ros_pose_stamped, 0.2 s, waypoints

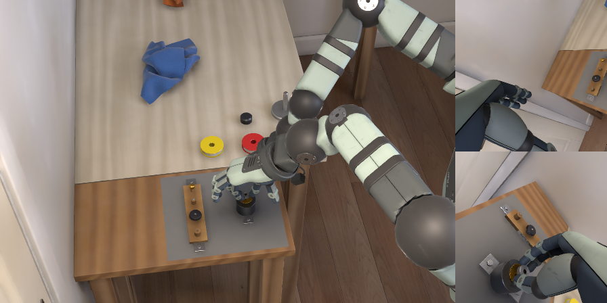R 525 -64 55, 1 0 -100, 93 37 1, 12, tips 13 27 104, 20 52 105, 5 53 105, -9 35 50. L 478 129 319, 0 0 -100, -100 0 0, 81, tips 13 10 103, 18 -89 104, 3 -89 105, -11 -90 102. Base. Camera 309 871 1327, 17 -63 -76, -97 -24 -2
right_pose: {position: {x: 0.5250, y: -0.0640, z: 0.0555}, orientation: {x: 0.563, y: 0.827, z: 0.002, w: 0.002}}
right_gripper: {position: 0.0124}
right_thumb: {thumb_x: 0.0126, thumb_y: 0.0273, thumb_z: 0.1044}
right_index: {index_x: 0.0197, index_y: 0.0516, index_z: 0.1051}
right_middle: {middle_x: 0.0052, middle_y: 0.0529, middle_z: 0.1051}
right_ring: {ring_x: -0.0087, ring_y: 0.0351, ring_z: 0.0505}
left_pose: {position: {x: 0.4779, y: 0.1287, z: 0.3187}, orientation: {x: 0.707, y: -0.707, z: -0.001, w: 0.000}}
left_gripper: {position: 0.0806}
left_thumb: {thumb_x: 0.0126, thumb_y: 0.0103, thumb_z: 0.1033}
left_index: {index_x: 0.0178, index_y: -0.0890, index_z: 0.1043}
left_middle: {middle_x: 0.0034, middle_y: -0.0895, middle_z: 0.1053}
left_ring: {ring_x: -0.0106, ring_y: -0.0901, ring_z: 0.1021}
base: {forward: 0.0000, left: 0.0000, turn_left: 0.000}

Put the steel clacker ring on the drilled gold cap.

right_pose: {position: {x: 0.5251, y: -0.0640, z: 0.0498}, orientation: {x: 0.563, y: 0.827, z: 0.002, w: 0.002}}
right_gripper: {position: 0.0000}
right_thumb: {thumb_x: 0.0126, thumb_y: 0.0317, thumb_z: 0.1027}
right_index: {index_x: 0.0191, index_y: 0.0496, index_z: 0.1043}
right_middle: {middle_x: 0.0051, middle_y: 0.0506, middle_z: 0.1043}
right_ring: {ring_x: -0.0086, ring_y: 0.0351, ring_z: 0.0504}
left_pose: {position: {x: 0.4778, y: 0.1288, z: 0.3188}, orientation: {x: 0.707, y: -0.707, z: -0.001, w: 0.000}}
